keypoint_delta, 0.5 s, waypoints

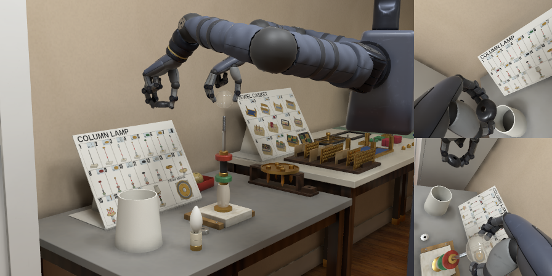R 52 180 1598, 0 100 0, -100 0 -5, 48, tips 15 15 124, 24 77 125, 6 77 125, -10 43 56, -22 41 51. L -116 174 1411, 0 100 0, 85 0 -52, 36, tips 16 -21 124, 23 -72 126, 6 -72 125, -10 -43 56, -22 -42 51. Base. Camera 560, 0 19 98, 100 0 0

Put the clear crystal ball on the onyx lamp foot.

R502527502483501498512501500t501522496i499488498m500489497r500499500l501499501 L501499500487500509512500493t501482496i499508498m500509497r500501500l500500500 B500500500
